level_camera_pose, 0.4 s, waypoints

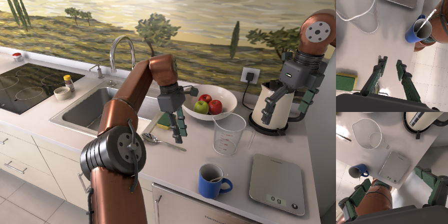R 362 400 514, 0 100 0, 93 0 37, 138. L 43 532 577, 22 96 -17, -45 -5 -89, 34. Camera 665, -1 59 81, 100 1 0
R590600379500600500593500537138 L511633394522596483455495411034

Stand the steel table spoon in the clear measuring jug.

L503650410477597509464500407034
